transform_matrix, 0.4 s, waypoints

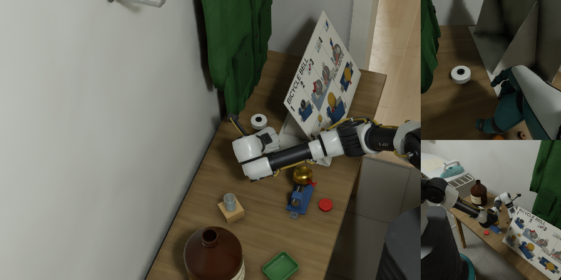R 237 -682 59, 6 -46 -89, -99 -15 0, 47, tips 15 4 124, 15 89 125, 6 44 74, -10 40 66, -22 39 60. Base. Camera 734 479 1727, -17 -59 -79, -92 39 -9
matrix: 0.130 -0.989 0.064 0.237 -0.876 -0.145 -0.461 -0.682 0.465 0.004 -0.885 0.059; gripper: 0.047; thumb: 0.015 0.004 0.124; index: 0.015 0.089 0.125; middle: 0.006 0.044 0.074; ring: -0.010 0.040 0.066; little: -0.022 0.039 0.060
base: 0.000 0.000 0.000

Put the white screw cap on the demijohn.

matrix: 0.171 -0.983 0.069 0.234 -0.865 -0.183 -0.467 -0.692 0.471 0.020 -0.882 0.059; gripper: 0.060; thumb: 0.015 -0.007 0.124; index: 0.015 0.100 0.125; little: -0.021 0.039 0.060
